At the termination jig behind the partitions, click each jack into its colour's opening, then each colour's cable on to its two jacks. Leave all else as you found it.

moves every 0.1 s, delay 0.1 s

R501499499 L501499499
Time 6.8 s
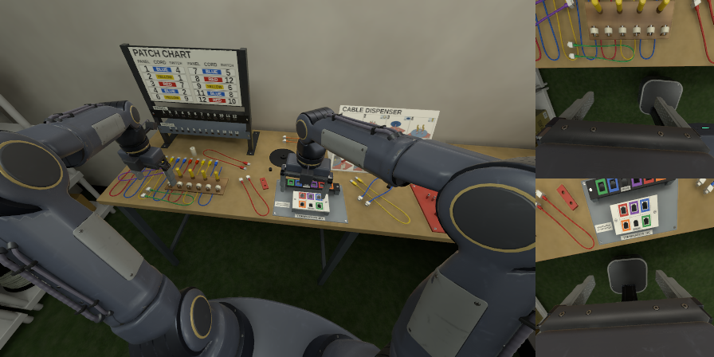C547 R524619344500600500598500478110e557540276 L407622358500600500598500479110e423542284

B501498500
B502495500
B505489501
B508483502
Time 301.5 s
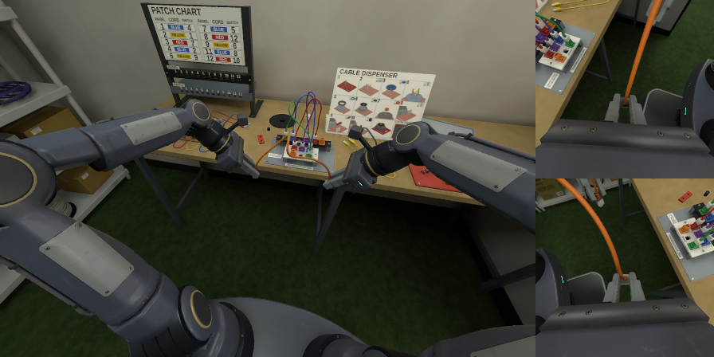C547 R540608344446579528545499589016e583539253 L490608355561579503505500400016e418544286

hold
hold
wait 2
L499499499
hold
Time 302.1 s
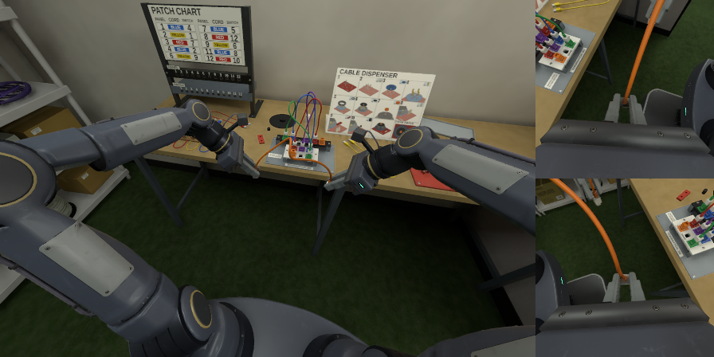C547 R541609344445579528546500589016e584539253 L490608355562579503505500400016e418544286

hold
hold
B504500500
L500500499 B515500500
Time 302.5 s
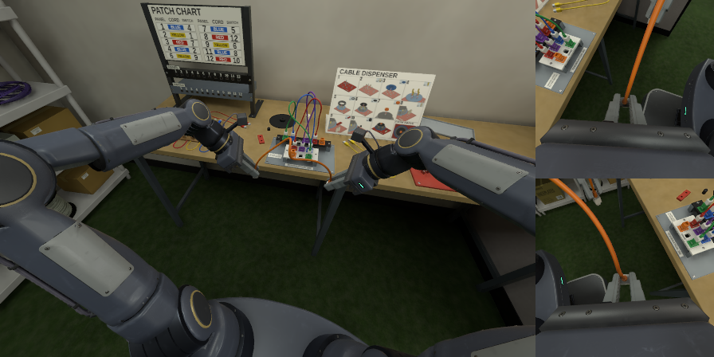C547 R541609344445579528546500589016e584539253 L489608355562579503505500400016e418544285

B530500500
R501501502500500500500 B543500501
B552500501
B557500501
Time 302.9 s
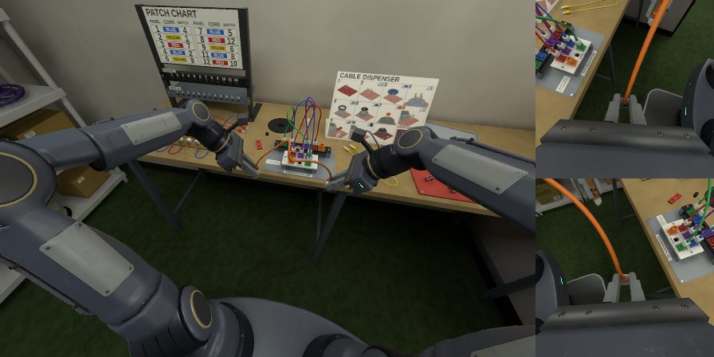C547 R541609344445579529546500589016e583539251 L489608355562579503505500400016e418544283

B556499501
B550499501
B540500500
B526500500
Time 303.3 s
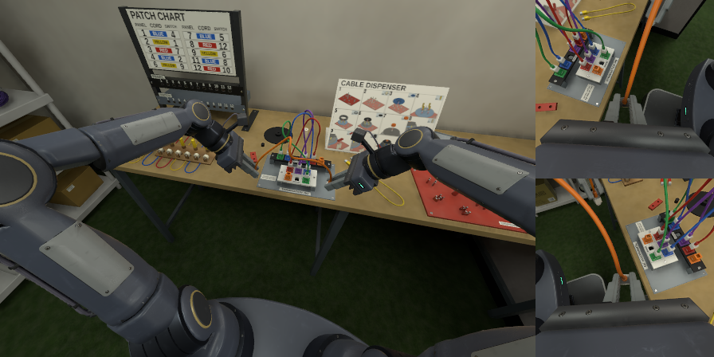C547 R541609343445579528546500589016e583539250 L489608355562579502505499400016e418544283

B511500500
hold
hold
hold
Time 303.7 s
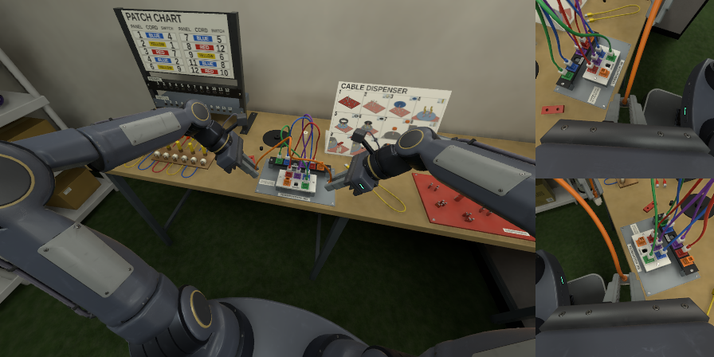C547 R541609343445579529546500589016e584539252 L489608355562579503505500400016e418544285

hold
hold
hold
hold
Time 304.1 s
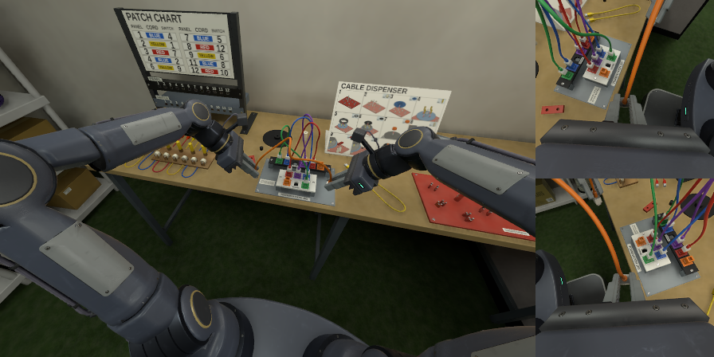C547 R541609344445579529546500589016e584539253 L489608355562579503505500400016e418544286

R503501505500499500500 L501501506500502500500
R507503514500498500500 L502504515500505500500
R513506528500496500500 L504508529500509500500
R517508538500494500500 L506510539500512500500
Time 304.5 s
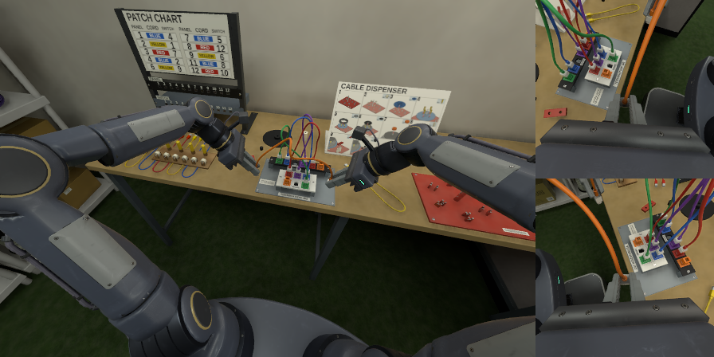C547 R543610348445579527544500590016e584540256 L490610360561579499500499400016e417546291

R520509546500493500500 L507511542500513500500
R522510548500492500500 L506510538501512500500
R522510548501492500500 L504507525501508500500
R522510549501493500500 L502504513500505500500
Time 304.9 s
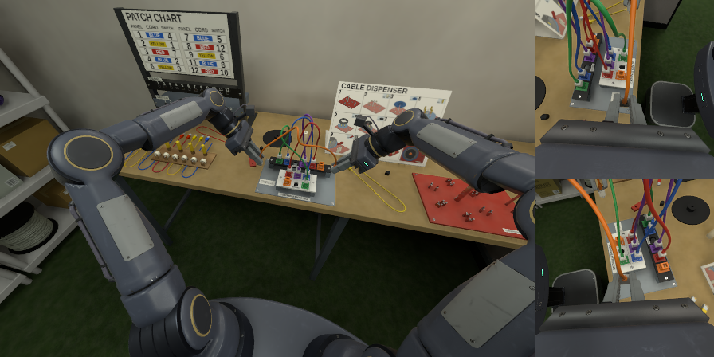C547 R552614367442579520534500594016e587549276 L492614376560579488482499402016e419560312

R520509547501494500500 L501500504
R517509543501494500500
R508513535501495500500
R497518527500497500500
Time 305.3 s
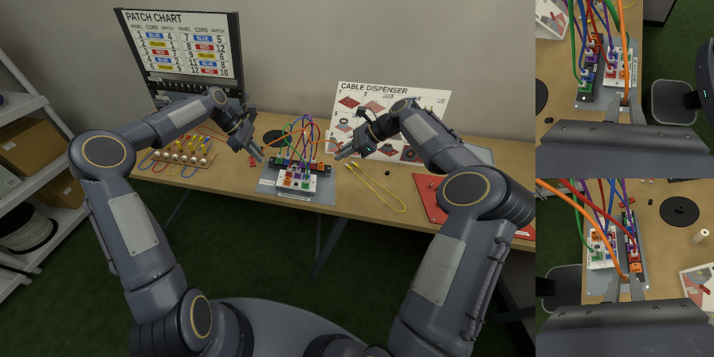C547 R559619387440579514524500597016e586567298 L493615379560579486479499402016e421563317

R486519518
R480518510501500500500
R480514505
R486509502
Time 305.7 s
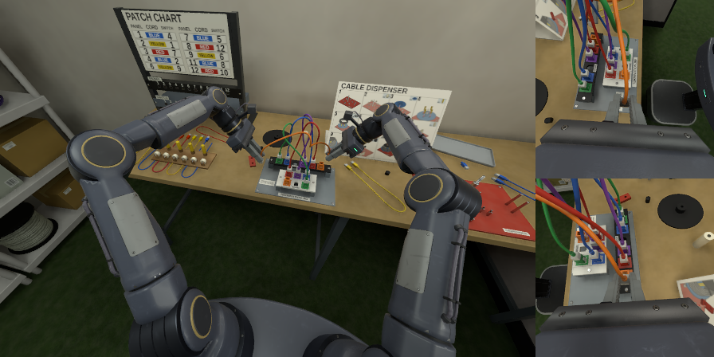C547 R553628394440579513522500598016e582578308 L493615378560579486479499402016e421563317

R493504500
R497502499
hold
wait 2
R500500499
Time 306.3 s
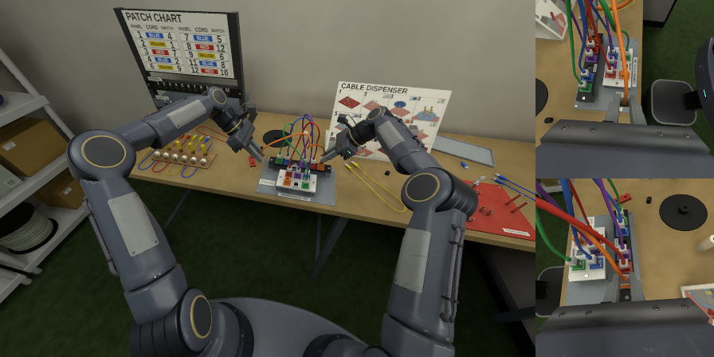C547 R550630395440579514522500598016e581578309 L493615378560579486479499402016e421563317

R500502499500499500500
R499505499
R499508499
R499509498499500499500
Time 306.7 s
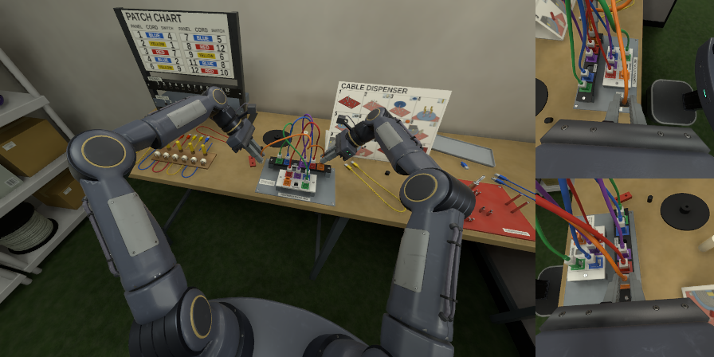C547 R550631395440579513521500598016e581579309 L493615378560579486479499402016e421563317

R499510498
R499512499499500498500 L500500499
R498512499
R498511499
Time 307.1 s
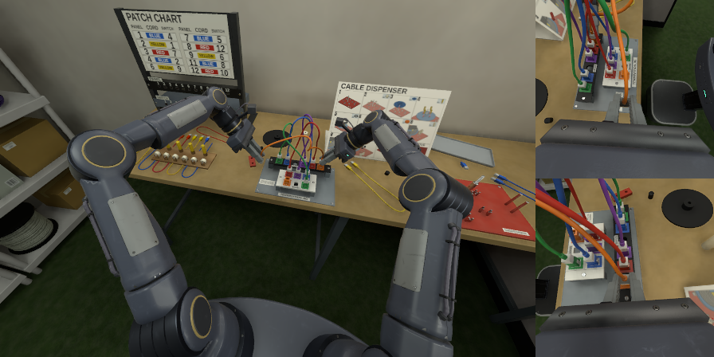C547 R550633395441580513521500598016e580580310 L493615379560579486479499402016e421563317

hold
hold
R499506499
R500502499499500499510
R501501498499500499509
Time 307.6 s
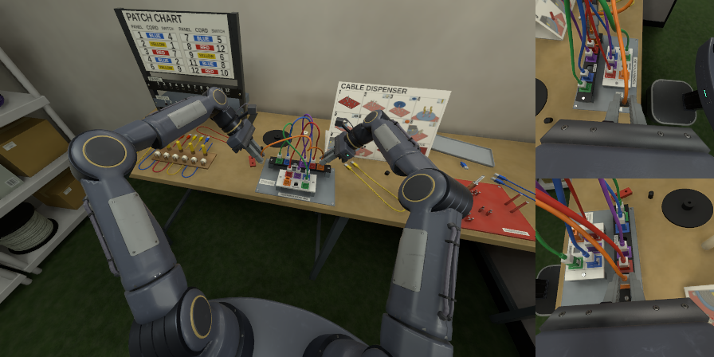C547 R550633395441580513521500598016e580580310 L493615379560579486479499402016e421563317

hold
R500501498500500499500
hold
hold
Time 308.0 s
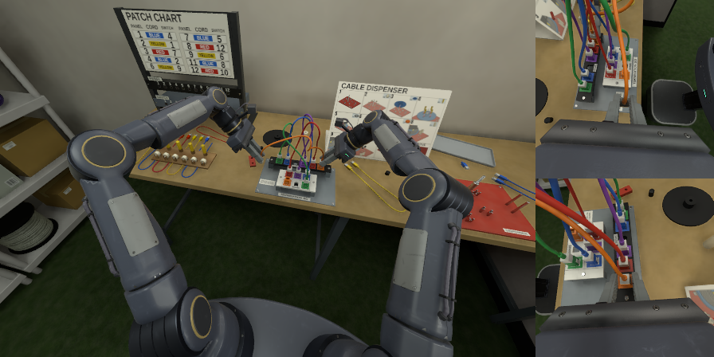C547 R550634395442580512521500598025e580579309 L493615378560579486479499402016e421563317

R501498499 L501500499
R504496498 L505502498
R508493497 L512505496
R515484495 L523511493
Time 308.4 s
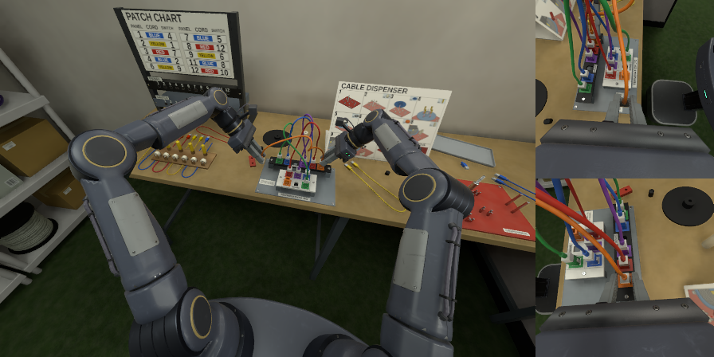C547 R551633395442580512521500598025e580579309 L494616378560579486479499402016e421563317

R522476493501500501500 L531515492501500499500
R527468489501500502500 L535518491
R530462483501500502503 L536519491
R529462475500500502500 L531517492
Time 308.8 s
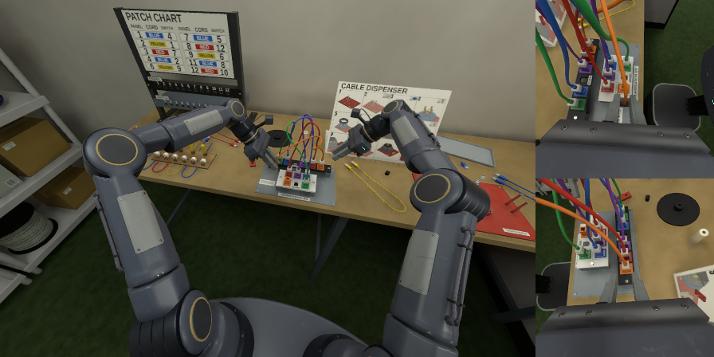C547 R561622392440579513521500598025e584577307 L507623375560579487478500402016e425564320

R527464470 L524514494
R523469470 L515510496
R519474473 L509506497
R512485482 L503502498
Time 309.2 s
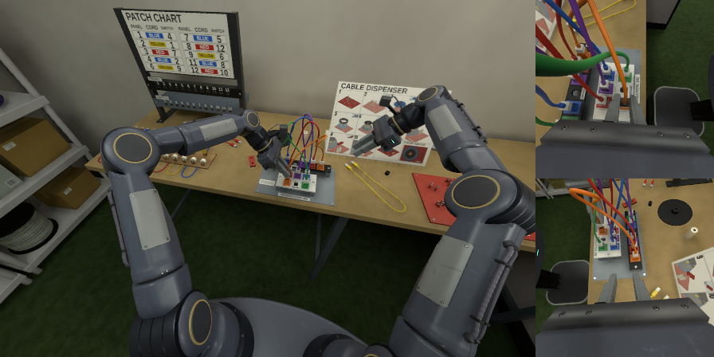C547 R572608380439578513521500598028e590568297 L516629373561579487479500402016e429566324

R505492491 L501500499
hold
hold
hold
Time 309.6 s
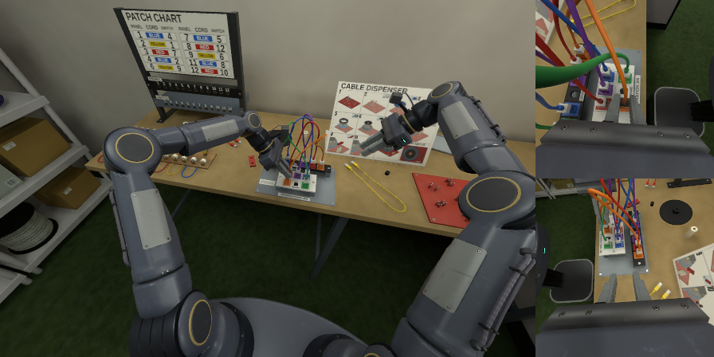C547 R574605377439578513521500598028e591565293 L517629373561578487479500402016e430566324

L499501499500500501500
L499503499
L500505499500500501500
L500508500501500502500
L500510499
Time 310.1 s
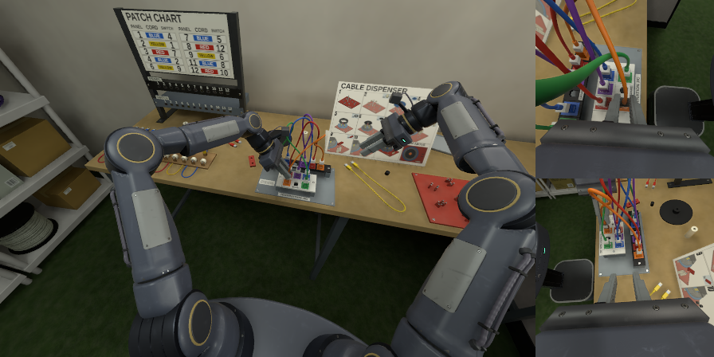C547 R574605377439578513521500598028e591565293 L517630373559579487479500402016e430566324

L501513499
L501514499500500502500
L502514499
L501513499
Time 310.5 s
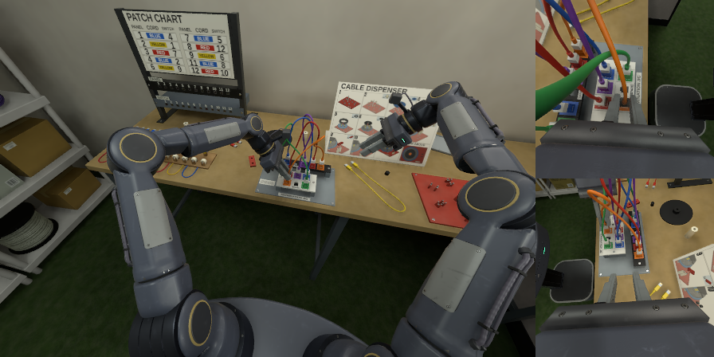C547 R574605377439578513521500598028e592565294 L517632374558580488479500402017e431567325

L501513499
hold
L501512499500500502500
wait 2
L501513499
L502514499
hold
L502515499
